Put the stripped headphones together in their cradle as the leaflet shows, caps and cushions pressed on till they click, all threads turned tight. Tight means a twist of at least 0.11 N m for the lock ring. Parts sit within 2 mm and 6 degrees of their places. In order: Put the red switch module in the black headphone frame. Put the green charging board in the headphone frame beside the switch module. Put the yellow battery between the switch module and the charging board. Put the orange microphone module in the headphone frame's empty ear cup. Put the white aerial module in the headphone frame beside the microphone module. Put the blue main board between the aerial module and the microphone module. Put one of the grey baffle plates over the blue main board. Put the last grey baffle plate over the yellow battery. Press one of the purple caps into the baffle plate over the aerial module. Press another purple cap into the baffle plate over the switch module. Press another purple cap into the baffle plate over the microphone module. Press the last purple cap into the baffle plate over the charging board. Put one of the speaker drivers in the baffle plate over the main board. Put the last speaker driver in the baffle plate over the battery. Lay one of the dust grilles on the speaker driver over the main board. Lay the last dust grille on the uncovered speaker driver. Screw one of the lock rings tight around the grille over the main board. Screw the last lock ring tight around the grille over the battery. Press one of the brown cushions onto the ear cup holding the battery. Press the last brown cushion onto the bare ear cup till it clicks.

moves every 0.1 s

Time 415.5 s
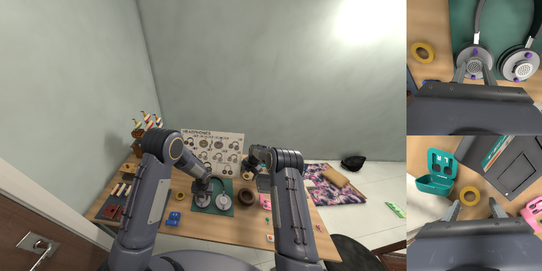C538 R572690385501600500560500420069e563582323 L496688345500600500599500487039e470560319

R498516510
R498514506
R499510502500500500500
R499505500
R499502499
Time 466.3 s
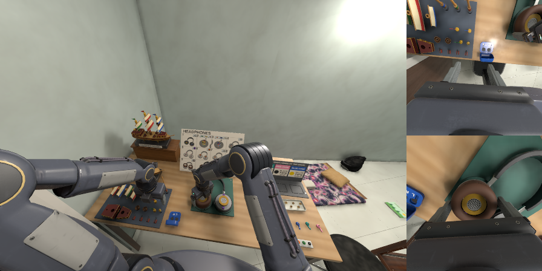C538 R497689346500600500579500561108e530567313 L445651322501600500599499489063e425535272

R500496499
R500487499
R501478499
R501477499
R501481499
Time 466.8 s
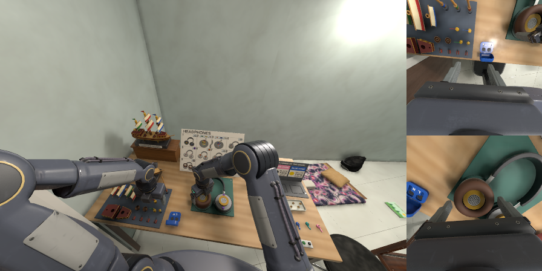C538 R497682346500600500579500561108e532563310 L445651322501600500599499489063e424535272

R500489499
hold
R501499499
hold
B501499500
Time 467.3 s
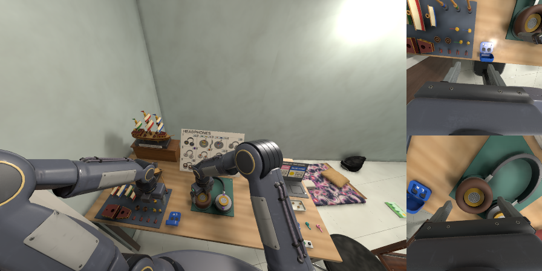C538 R497679346500600500579500561108e533561309 L445651322501600500599499489063e425535272

B507494500
B517484500
B529474500
B538466499
B542462499
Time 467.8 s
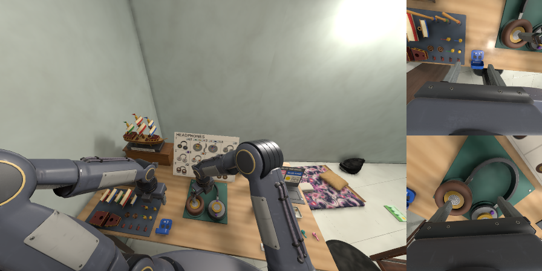C538 R498679346500600500579500561108e531561308 L446651323501600501599499489063e423535270

B540463499
B533470500
B523479500
L498499497500500500500 B511490500
hold
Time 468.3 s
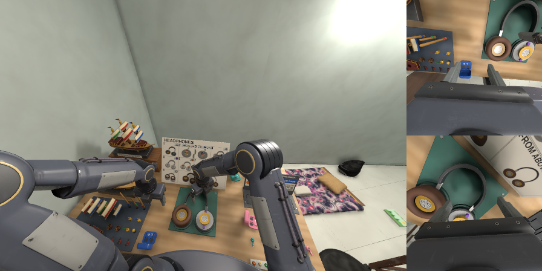C538 R496680345500600500579500561108e532561308 L444651321500600500599500489063e423535270

hold
hold
L502500501
hold
hold
